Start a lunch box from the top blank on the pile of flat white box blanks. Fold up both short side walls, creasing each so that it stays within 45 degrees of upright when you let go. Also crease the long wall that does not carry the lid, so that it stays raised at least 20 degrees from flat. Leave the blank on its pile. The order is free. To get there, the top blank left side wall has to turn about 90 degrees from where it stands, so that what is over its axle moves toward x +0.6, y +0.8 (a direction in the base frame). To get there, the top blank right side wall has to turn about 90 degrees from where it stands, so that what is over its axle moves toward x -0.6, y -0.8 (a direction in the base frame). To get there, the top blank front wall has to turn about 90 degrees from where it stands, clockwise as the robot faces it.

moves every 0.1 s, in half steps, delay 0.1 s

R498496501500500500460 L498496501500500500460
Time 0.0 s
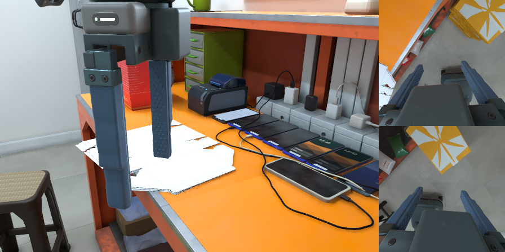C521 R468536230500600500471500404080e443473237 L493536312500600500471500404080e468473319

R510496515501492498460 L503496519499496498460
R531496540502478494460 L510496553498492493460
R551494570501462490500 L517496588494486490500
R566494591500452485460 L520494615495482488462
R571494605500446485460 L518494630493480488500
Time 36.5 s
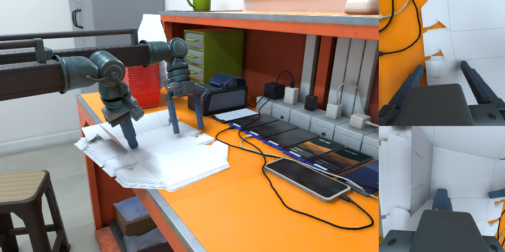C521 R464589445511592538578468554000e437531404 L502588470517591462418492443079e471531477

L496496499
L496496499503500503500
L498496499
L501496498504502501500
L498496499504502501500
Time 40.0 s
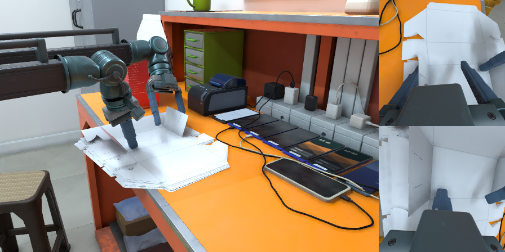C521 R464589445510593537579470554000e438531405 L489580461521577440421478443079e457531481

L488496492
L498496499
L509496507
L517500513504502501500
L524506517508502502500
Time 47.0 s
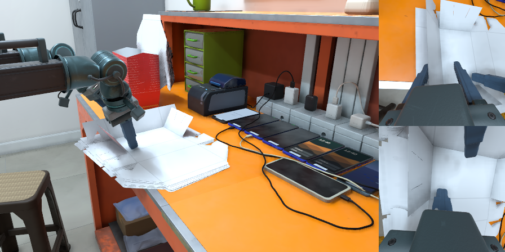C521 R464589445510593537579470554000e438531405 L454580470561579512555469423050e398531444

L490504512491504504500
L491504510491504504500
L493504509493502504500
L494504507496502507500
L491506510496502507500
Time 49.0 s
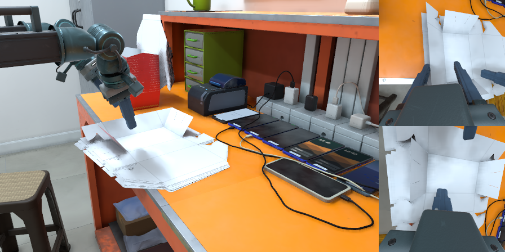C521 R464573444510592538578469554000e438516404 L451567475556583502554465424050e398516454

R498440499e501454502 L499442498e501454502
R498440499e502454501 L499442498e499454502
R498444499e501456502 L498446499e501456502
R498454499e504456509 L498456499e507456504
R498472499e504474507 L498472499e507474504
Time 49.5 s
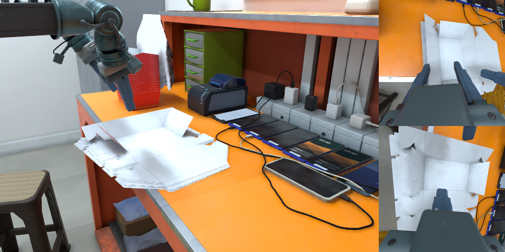C521 R464561445510592538579470554000e438504404 L451555475555583502555466424050e399504454

hold
R499498498
hold
hold
R499496498500500500540 L499496498500500500529
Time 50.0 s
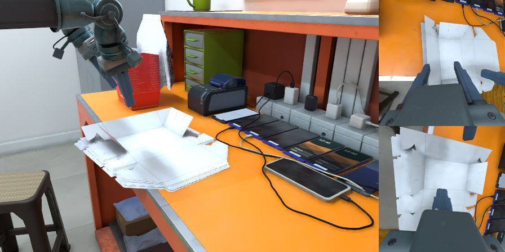C521 R464559445510593536579470554000e438501405 L451554475555584502555466424050e399501454

R498496499500500500540
R498496499500500500540
R498494499500500500540 L498494499
R499494498500500500540
R499496498500500500540
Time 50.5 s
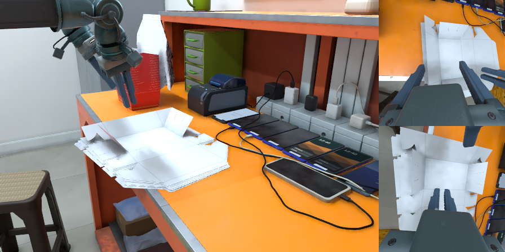C521 R464559445509593536579471554016e439501405 L451553475554584502555466424079e399501454

R498496499500500500540
R498496499502500501540
R498496499502500501527
hold
hold
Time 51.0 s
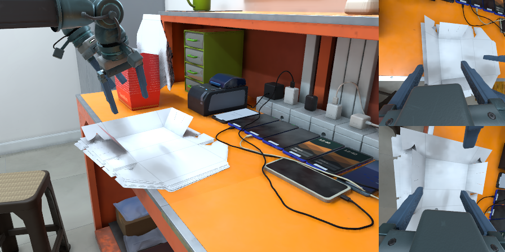C521 R464559445509593537579471554079e439500405 L451553475554584502555466424079e399500454

hold
hold
hold
hold
hold
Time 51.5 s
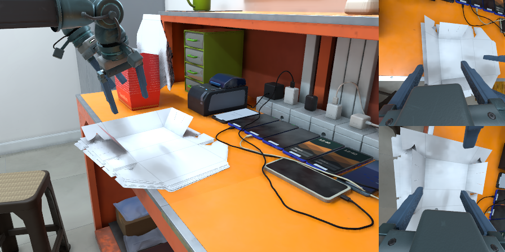C521 R464559445509593537579471554079e439500405 L451553475554584502555466424079e399500454

hold
L498496499
hold
hold
hold
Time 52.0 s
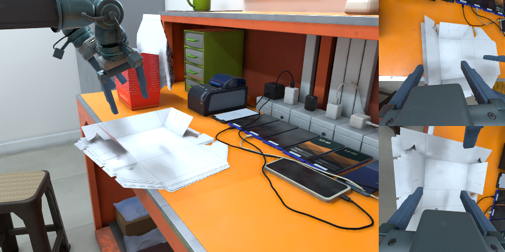C521 R464559445509593537579471554079e439501405 L451554475555584502555466424079e399501454

hold
hold
hold
hold
hold
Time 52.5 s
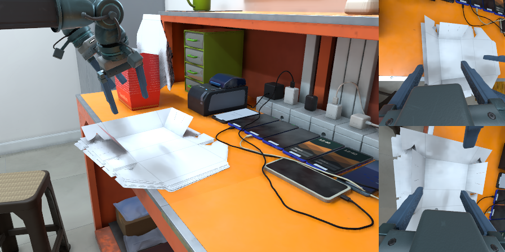C521 R464559445509593537579471554079e439501405 L451554475555584502555466424079e399501454

hold
hold
hold
hold
hold
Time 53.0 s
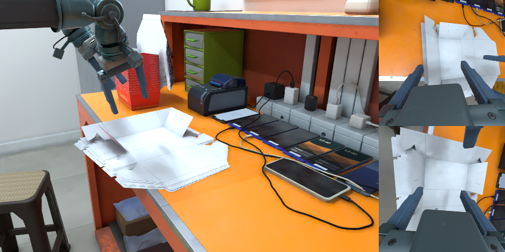C521 R464559445509593537579471554079e439501405 L451554475555584502555466424079e399501454

hold
hold
hold
hold
hold
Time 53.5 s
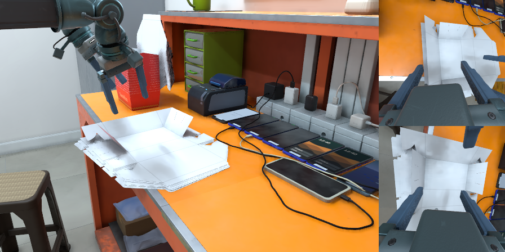C521 R464559445509593537579471554079e439501405 L451554475555584502555466424079e399501454

done
